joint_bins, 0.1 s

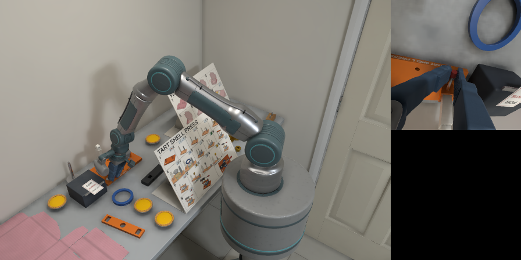R joints 1 54 97 25 12 -6, 676 7 33, 30 8 -95, 31 94 18, 12. Torso joints 310. Base. Camera -8 939 1119, 24 -76 -60, -96 -30 0

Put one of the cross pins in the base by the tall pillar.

129 130 124 124 130 131 0 128 128 128 128
